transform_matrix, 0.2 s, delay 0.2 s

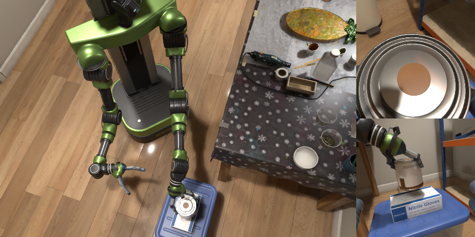R 585 -308 462, 86 51 -1, 51 -86 -5, 126, tips 0 -75 146, 12 74 147, -12 74 147. L 834 -125 453, 70 5 -71, 6 -100 0, 99, tips 0 56 146, 12 -60 147, -12 -61 147. Camera 1099 -182 2097, -41 14 -90, 45 89 -7
right matrix: 0.035 0.507 0.861 0.585 -0.038 -0.860 0.508 -0.308 0.999 -0.051 -0.011 0.462; gripper: 0.126; thumb: 0.000 -0.075 0.146; index: 0.012 0.074 0.147; middle: -0.012 0.074 0.147
left matrix: 0.708 0.063 0.704 0.834 0.042 -0.998 0.047 -0.125 0.705 -0.003 -0.709 0.453; gripper: 0.099; thumb: 0.000 0.056 0.146; index: 0.012 -0.060 0.147; middle: -0.012 -0.061 0.147

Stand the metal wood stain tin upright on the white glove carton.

right matrix: 0.035 0.507 0.861 0.585 -0.038 -0.860 0.508 -0.308 0.999 -0.050 -0.011 0.458
left matrix: 0.706 0.063 0.706 0.833 0.042 -0.998 0.047 -0.125 0.707 -0.003 -0.707 0.453; gripper: 0.085; thumb: 0.000 0.018 0.142; index: 0.012 -0.031 0.147; middle: -0.012 -0.029 0.147
